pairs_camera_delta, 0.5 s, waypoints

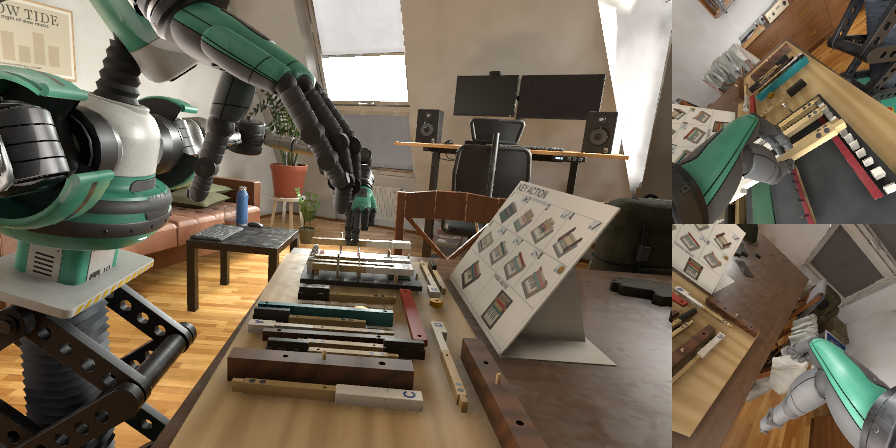R -53 -26 356, -4 98 20, 100 5 -5, 96, tips 15 -12 123, 21 106 124, 4 106 125, -13 107 122, -28 104 102. L 41 38 1128, -7 99 16, 3 -15 99, 8, tips 15 -35 124, 23 -59 126, 6 -59 125, -10 -43 56, -22 -42 51. Base. Camera 352, 5 -98 -20

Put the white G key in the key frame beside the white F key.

R: position x=+0 y=+0 z=+0 thumb thumb_x=+0 thumb_y=+0 thumb_z=+0 | L: position x=-1 y=+8 z=+1 rotation rx=+0.0 ry=+0.4 rz=+0.1 grip=-8 thumb thumb_x=+0 thumb_y=-9 thumb_z=-3 index index_x=+0 index_y=+4 index_z=-2 middle middle_x=+1 middle_y=+4 middle_z=-2 ring ring_x=+0 ring_y=+0 ring_z=+0 little little_x=+0 little_y=+0 little_z=+0
